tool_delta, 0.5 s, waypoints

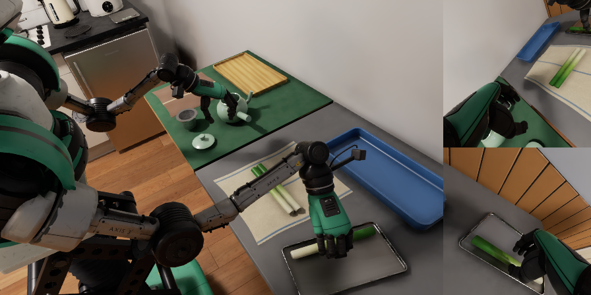R 148 660 366, 0 100 -1, 21 -1 -98, 27, tips 15 26 124, 21 68 125, 4 69 125, -13 69 122, -28 71 109. L -99 548 749, 3 100 1, -99 3 -12, 45, tips 15 -17 125, 21 -77 125, 4 -77 125, -12 -77 122, -28 -79 109. Base. Camera 692, -12 66 74, 98 17 0

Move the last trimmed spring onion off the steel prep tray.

R500506509500500500492t500507499i500496500m500499500r500494500l500494500 L500500500500500500501t500500500i500501500m500500500r500499500 B500500500
